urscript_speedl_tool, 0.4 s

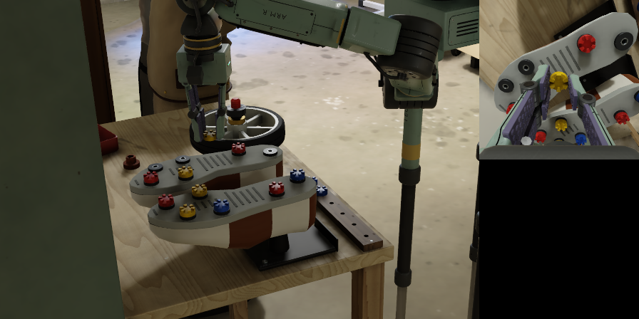R -82 562 1294, 1 100 1, 98 -1 -18, 23. Base. Camera 756, -2 44 90, 100 5 0

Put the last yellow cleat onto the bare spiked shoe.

speedl(in_tool([-0.039, -0.170, 0.002, 0.01, 0.00, -1.96]), a=5)
rq_move(218)
set_base([0.000, 0.000, 0.000])
